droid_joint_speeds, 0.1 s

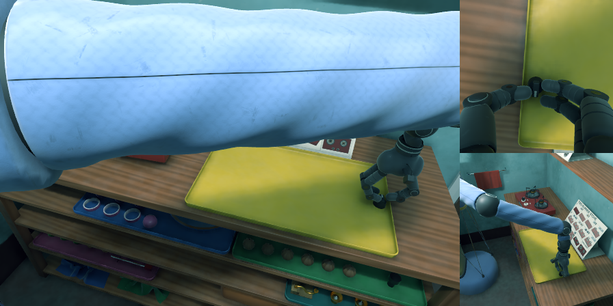R joints 92 60 -122 59 -63 16 -4, 775 -801 33, 1 1 -100, -12 99 1, 15, tips 0 -20 159, 15 18 160, -15 18 160. Torso joints 750. Base. Camera 13 -562 677, 75 24 -61, 33 -94 5

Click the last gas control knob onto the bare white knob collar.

[-0.01, -0.01, 0.00, -0.04, 0.00, 0.02, -0.02, 0.94, 0.000, 0.049, 0.000, 0.000, -0.041, -0.001, 0.000, -0.041, -0.001, -0.001, 0.000, 0.000, 0.00]
